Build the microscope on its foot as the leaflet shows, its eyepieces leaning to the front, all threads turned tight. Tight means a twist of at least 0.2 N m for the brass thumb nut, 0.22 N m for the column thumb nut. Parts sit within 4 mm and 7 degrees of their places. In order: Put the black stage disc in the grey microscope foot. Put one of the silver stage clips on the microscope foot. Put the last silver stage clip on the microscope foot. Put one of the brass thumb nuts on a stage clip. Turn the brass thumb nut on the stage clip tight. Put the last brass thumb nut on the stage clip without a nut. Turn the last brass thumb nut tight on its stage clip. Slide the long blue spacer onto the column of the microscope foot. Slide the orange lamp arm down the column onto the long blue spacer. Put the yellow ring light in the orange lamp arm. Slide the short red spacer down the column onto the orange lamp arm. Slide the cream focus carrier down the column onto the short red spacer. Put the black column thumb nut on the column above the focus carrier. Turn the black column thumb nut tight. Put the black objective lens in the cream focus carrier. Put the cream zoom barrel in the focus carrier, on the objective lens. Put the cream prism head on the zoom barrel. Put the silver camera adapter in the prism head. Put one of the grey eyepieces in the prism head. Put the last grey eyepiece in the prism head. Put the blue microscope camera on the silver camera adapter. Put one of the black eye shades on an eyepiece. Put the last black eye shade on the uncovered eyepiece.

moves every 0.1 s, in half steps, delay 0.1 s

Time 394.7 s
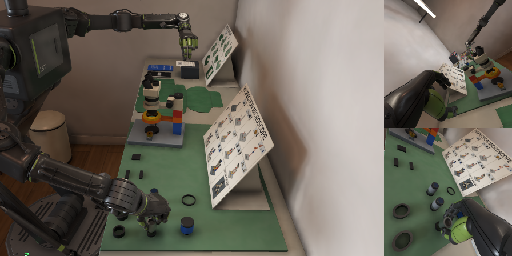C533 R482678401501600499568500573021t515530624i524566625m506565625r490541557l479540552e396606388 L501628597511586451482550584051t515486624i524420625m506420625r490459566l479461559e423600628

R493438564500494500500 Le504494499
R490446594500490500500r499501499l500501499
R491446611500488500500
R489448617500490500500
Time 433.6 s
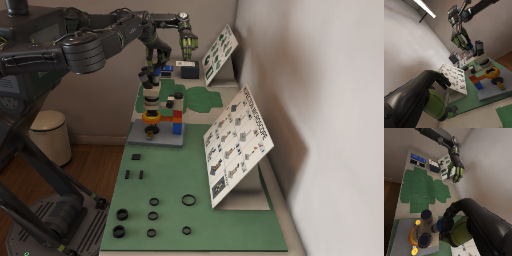C533 R473617534500600501554499584033t515522624i524570626m506570625r490542556l478542551e435573440 L501628597511586451482550584051t515486624i524420625m506420625r490459566l479461559e422599628

R497506497
R497504497
hold
R498500500
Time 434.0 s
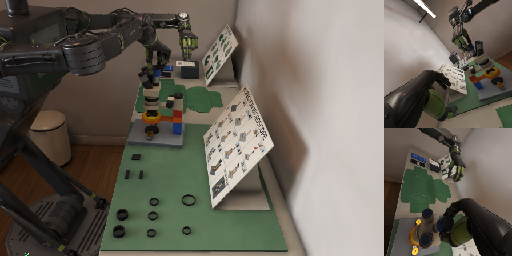C533 R473619534500600501554499584033t515522624i524570626m506570625r490542556l478542551e435574440 L501628597511586451482550584051t515486624i524420625m506420625r490459566l479461559e422599628

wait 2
Rt501509499i499495499m500496499
Rt500501500i500500501m500499500
Rt500498500i500502500m500502500
R497500497t500496500i500504500m500505500
R497500497t500491500i500512499m500512500r500499502l500499501
Rt501491500r500498506l500500503
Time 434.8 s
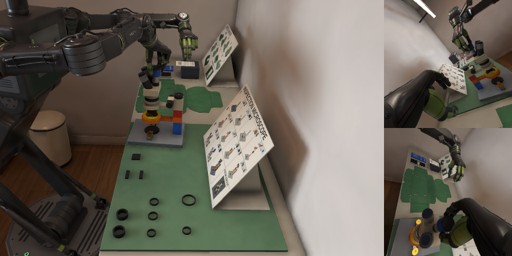C533 R473619534500600501554499584043t514517624i524575626m506575625r490542556l478542551e435574440 L501628597511586451482551584051t515486624i524420625m506420625r490459566l479461559e422599628

Rt501495500i500507500m500506500r500500505l500499503
Rr500499503l501498506
Rt500501500i500499500r500500502
Rr500500502l500500503
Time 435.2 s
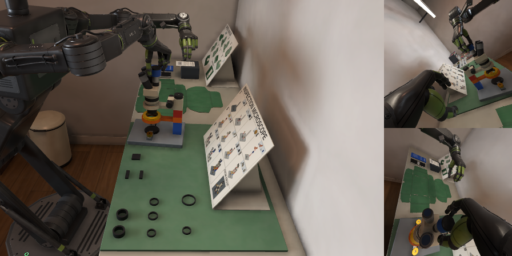C533 R473619534500600501554499584055t515512624i524582626m506581625r490540562l478539557e435574440 L501628597511586451482550584051t515486624i524420625m506420625r490459566l479461559e422599628

R499484498r500500502l500500502
R497460497r500500502e497478505
R497442487t500503500i500498500m500498500r500499503e493470496
R498438467t500509499i499496499m500496499r500500501l501500500e490472481
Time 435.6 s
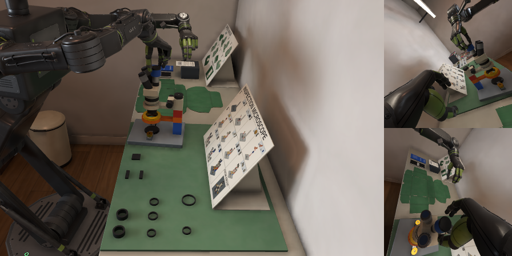C533 R473610532500600501554499584052t515513624i524580625m506580625r490540565l478539559e434570439 L501628597511586451482551584051t515486624i524420625m506420625r490459566l479461559e422599628

R498450436500498500500t500504500i499498500m500498500r500500502l501500501e486486456
R498472403500492500500t500499500i500501500m500501500e478504425
R492502383500482500500m500501500e474528410
R486532382500472500500i500501500m500501500e470550407
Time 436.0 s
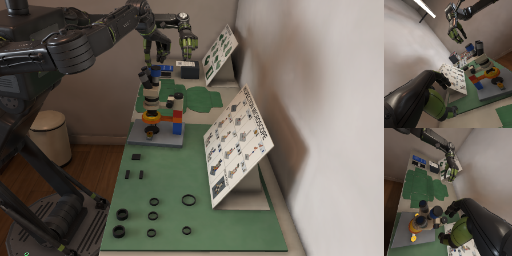C533 R472606514501600501549499587050t515515624i524580625m506580625r490540566l479539560e429570424 L501628597511586451482551584051t515486624i524420625m506420625r490459566l479461559e422599628

R481556389500464502500e468562417
R477568396500460502500
R476572398500460502500
R476572398500462500500
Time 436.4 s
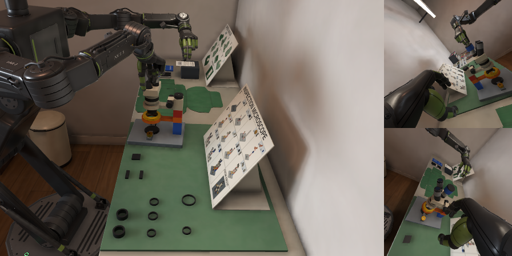C533 R467622489500600501520499598051t515514624i523580625m506580625r490540566l479539560e421584407 L501628597511586451482551584051t515486624i524420625m506420625r490459566l479461559e422599628

R478574398500470500500
R478574398500480500500e447540447
R481574397498494500500
R483574397498506500500
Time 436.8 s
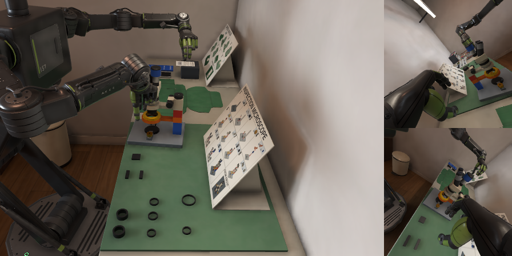C533 R463638467500600500510499600051t515514624i523580625m506580625r490540566l479539560e409594395 L501628597511586451482551584051t515486624i524420625m506420625r490459566l479461559e422599628

R484574400500514502500
R484574400500520500500
R484576400498524500500
R484576400498524500500e433510468
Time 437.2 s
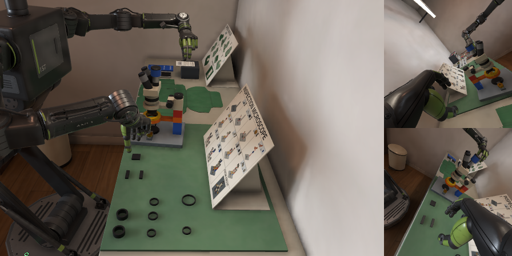C533 R460655445500600500525500597051t515514624i523580625m506580625r490540566l479539560e394601386 L501628597511586451482550584051t515486624i524420625m506420625r490459566l479461559e423599628

R485574398500524500500
R485574398500524500500
R485576404500524500500
R487572413498522500500
